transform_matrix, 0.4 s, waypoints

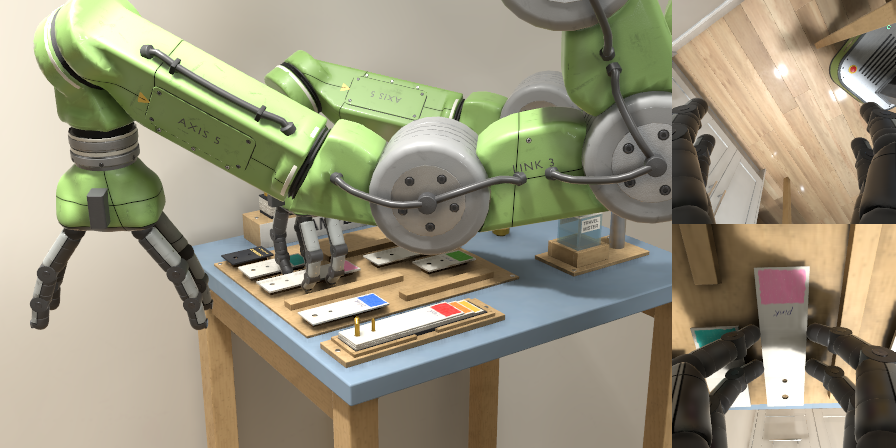R 533 -53 861, -1 0 -100, -91 40 0, 39, tips 18 -27 146, 18 27 146, -18 27 147, -18 -27 147. L 442 350 987, 6 -6 -100, -83 -56 -2, 126, tips 18 74 147, 18 -74 147, -18 -74 147, -18 74 147. Base. Camera -223 914 1368, 56 -76 -34, -81 -58 -3
right matrix: -0.404 -0.915 -0.006 0.533 -0.915 0.404 -0.001 -0.053 0.003 0.005 -1.000 0.861; gripper: 0.039; thumb: 0.018 -0.027 0.146; index: 0.018 0.027 0.146; middle: -0.018 0.027 0.147; ring: -0.018 -0.027 0.147
left matrix: 0.562 -0.825 0.062 0.442 -0.823 -0.565 -0.057 0.350 0.081 -0.019 -0.996 0.987; gripper: 0.126; thumb: 0.018 0.074 0.147; index: 0.018 -0.074 0.147; middle: -0.018 -0.074 0.147; ring: -0.018 0.074 0.147
base: 0.000 0.000 0.000

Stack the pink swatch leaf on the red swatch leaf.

right matrix: -0.404 -0.915 -0.006 0.529 -0.915 0.404 -0.001 -0.052 0.003 0.005 -1.000 0.884; gripper: 0.036; thumb: 0.018 -0.026 0.146; index: 0.018 0.026 0.146; middle: -0.018 0.025 0.146; ring: -0.018 -0.025 0.147
left matrix: 0.561 -0.825 0.063 0.442 -0.823 -0.565 -0.056 0.350 0.081 -0.020 -0.996 0.987
